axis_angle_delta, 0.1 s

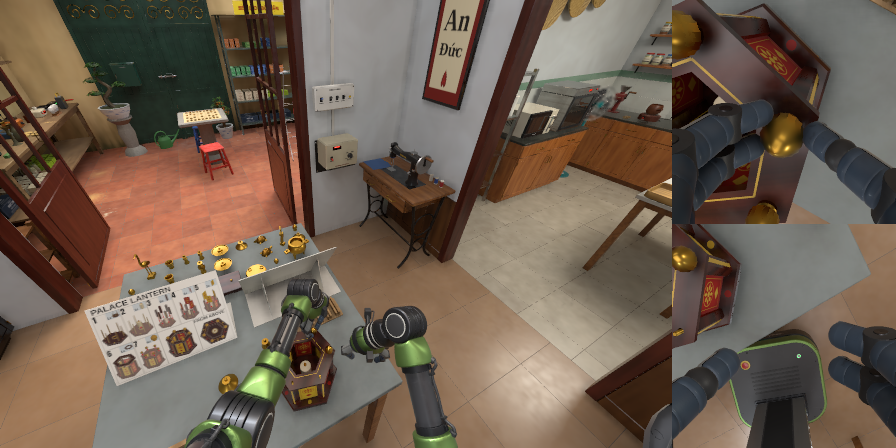R 463 -129 1096, 17 -2 -99, -9 -100 0, 53, tips 0 -36 145, 12 35 146, -12 34 146. L 623 15 985, -14 16 -98, 65 -73 -21, 20, tips 0 20 146, 12 -15 148, -12 -19 147. Base. Head -6 38. Camera 120 -10 1841, 78 -9 -62, -11 -99 0

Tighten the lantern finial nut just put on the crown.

right position: 0.0 0.0 0.0; rotation: -0.63 0.78 0.01 0.1; gripper: 5.3; index: 0.0 0.0 0.0; middle: 0.0 0.0 0.0
left position: -0.1 -0.1 0.0; rotation: -0.02 0.00 -1.00 30.5; gripper: 0.3; thumb: 0.0 -1.0 -0.3; index: 0.0 0.5 -0.3; middle: 0.0 0.7 -0.2
base: 0.0 0.0 0.0
